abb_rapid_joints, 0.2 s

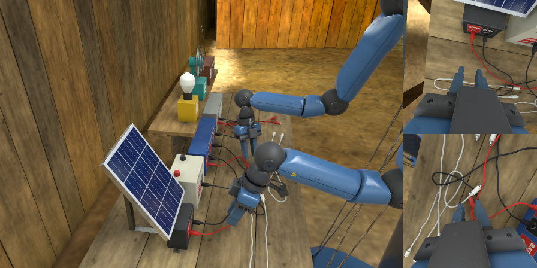R joints 3 13 81 15 -104 -123, 477 -177 63, -18 26 -95, 84 54 -1, 28. L joints 1 0 107 0 -87 -1, 511 224 125, 35 0 -94, 1 -100 0, 28. Torso joints 752. Base. Camera 484 860 769, 15 -84 -51, -98 -17 -1
T_ROB_R: MoveAbsJ [2.7,12.9,80.8,15.3,-104.4,-122.9], vmax, fine, tool0;
T_ROB_R: g_MoveTo 28.2;
T_ROB_L: MoveAbsJ [1.3,0.3,107.2,0.4,-87.0,-0.8], vmax, fine, tool0;
T_ROB_L: g_MoveTo 28.2;
Set_torso [752.1];
Set_base [0.0,0.0,0.0];

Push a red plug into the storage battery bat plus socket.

T_ROB_R: MoveAbsJ [3.3,13.2,77.6,15.0,-100.8,-123.5], vmax, fine, tool0;
T_ROB_R: g_MoveTo 19.2;
Set_base [0.2,0.0,0.0];
